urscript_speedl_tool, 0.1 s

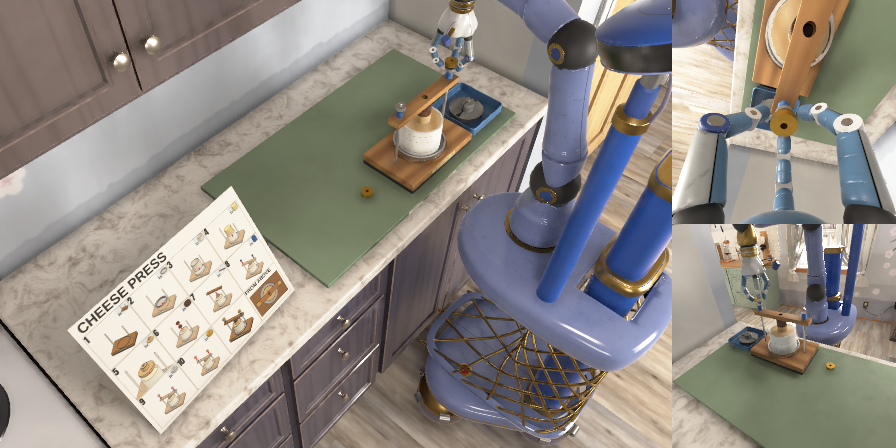R 281 968 1285, -1 100 -1, -56 0 83, 37, tips 0 -27 146, 23 13 147, -23 13 146. Base. Camera 1231, -1 78 62, 100 1 0

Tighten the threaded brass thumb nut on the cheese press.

speedl(in_tool([0.000, 0.000, 0.000, 0.01, 0.01, -2.25]), a=5)
rq_move(188)
set_thumb([0.000, 0.000, 0.000])
set_index([0.000, 0.000, 0.000])
set_middle([0.000, 0.000, 0.000])
set_base([0.000, 0.000, 0.00])
